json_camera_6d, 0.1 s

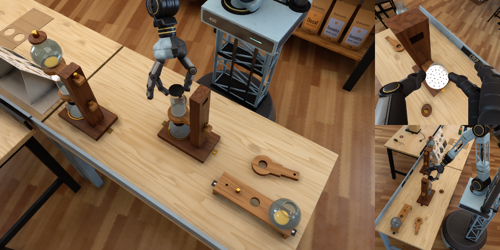R -41 -132 1059, 14 94 32, -97 19 -13, 51, tips 0 -39 176, 30 95 176, 0 35 178, -30 95 176. Camera 1116, -2 -52 -86
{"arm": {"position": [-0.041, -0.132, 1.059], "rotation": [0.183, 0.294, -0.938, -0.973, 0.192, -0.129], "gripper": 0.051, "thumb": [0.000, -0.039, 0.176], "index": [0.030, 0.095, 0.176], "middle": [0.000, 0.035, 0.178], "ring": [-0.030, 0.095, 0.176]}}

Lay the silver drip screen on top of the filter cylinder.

{"arm": {"position": [-0.041, -0.127, 1.058], "rotation": [0.183, 0.294, -0.938, -0.973, 0.192, -0.130], "gripper": 0.036, "thumb": [0.000, -0.029, 0.174], "index": [0.030, 0.095, 0.176], "middle": [0.000, 0.021, 0.175], "ring": [-0.030, 0.094, 0.176]}}
